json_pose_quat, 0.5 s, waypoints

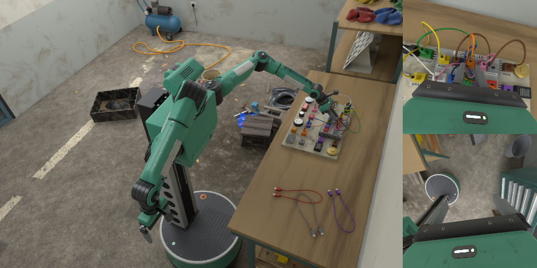R 262 -536 421, 0 0 -100, 0 -100 0, 110. L 662 660 107, 65 0 -76, 1 -100 0, 24. Base. Camera 822 -963 1471, -42 60 -68, 87 48 -12
{"right": {"position": [0.262, -0.536, 0.421], "rotation": [0.001, 1.000, 0.000, -0.002], "gripper": 0.110}, "left": {"position": [0.662, 0.660, 0.107], "rotation": [0.000, 0.939, 0.004, 0.344], "gripper": 0.024}, "base": [0.000, 0.000, 0.000]}

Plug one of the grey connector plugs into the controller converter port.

{"right": {"position": [0.262, -0.537, 0.420], "rotation": [0.000, 1.000, 0.000, -0.001]}, "left": {"position": [0.661, 0.614, 0.218], "rotation": [-0.026, 0.972, 0.139, 0.186]}}
